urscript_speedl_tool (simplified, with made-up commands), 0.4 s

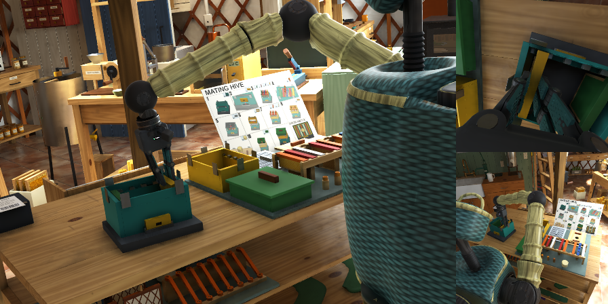R -229 514 1590, 14 99 2, -89 14 -43, 18. Base. Camera 654, -3 28 96, 99 10 0

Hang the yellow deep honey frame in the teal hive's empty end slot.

speedl(in_tool([0.003, -0.008, 0.025, -0.01, -0.09, 0.01]), a=5)
rq_move(234)
set_base([0.000, 0.000, 0.000])
